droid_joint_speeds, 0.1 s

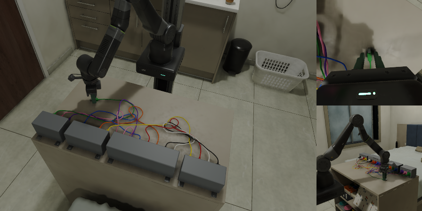R joints 18 50 86 0 45 44, 527 -222 868, 0 0 -100, -88 -47 0, 29. Torso joints 487. Base. Camera 1232 287 1739, -66 -15 -74, -30 95 7

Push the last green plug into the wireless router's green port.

[0.00, 0.03, 0.00, 0.01, -0.02, -0.01, 1.00, 0.000, 0.000, 0.000, 0.00]
